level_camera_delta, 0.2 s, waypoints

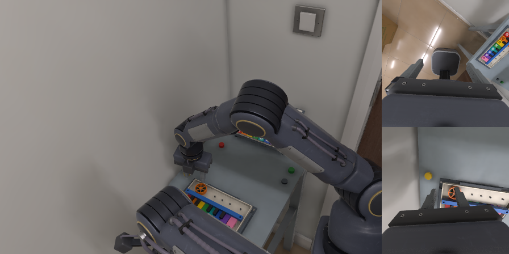R -88 845 676, -4 99 10, 92 8 -38, 46. L -86 637 261, 0 100 0, 14 0 99, 110. Base. Camera 901, -8 68 73, 99 12 0

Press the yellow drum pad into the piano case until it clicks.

R488500517511461498500 L500500500500500500500 B500500500
